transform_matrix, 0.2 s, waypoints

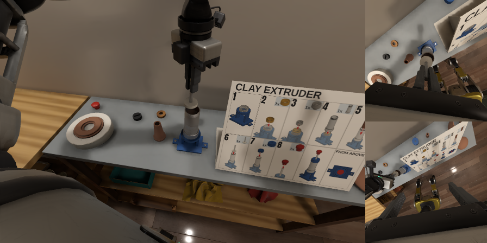R 395 -83 538, 0 0 -100, 0 -100 0, 110. L 417 145 274, -1 1 -100, -50 -87 0, 9. Base. Head 24 49. Camera 111 32 503, 60 27 -75, 41 -91 0
right matrix: 1.000 0.000 0.000 0.395 0.000 -1.000 0.000 -0.083 0.000 0.000 -1.000 0.538; gripper: 0.110
left matrix: 0.867 -0.499 -0.006 0.417 -0.499 -0.867 0.007 0.145 -0.009 -0.003 -1.000 0.274; gripper: 0.009
base: 0.000 0.000 0.000
head: 0.426 0.849

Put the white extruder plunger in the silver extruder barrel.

left matrix: 0.867 -0.499 -0.004 0.419 -0.499 -0.867 0.003 0.139 -0.005 -0.001 -1.000 0.268; gripper: 0.000
